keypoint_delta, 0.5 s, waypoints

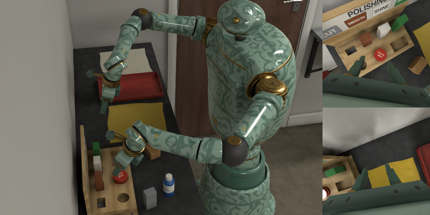R -234 1065 1335, -30 95 0, -3 -1 100, 50. L -134 1077 1014, -33 92 21, 52 -1 86, 64. Base. Camera 2047, 0 63 78, 100 0 0

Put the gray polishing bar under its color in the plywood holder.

R500500500 L583524408561493516498491585 B500500500
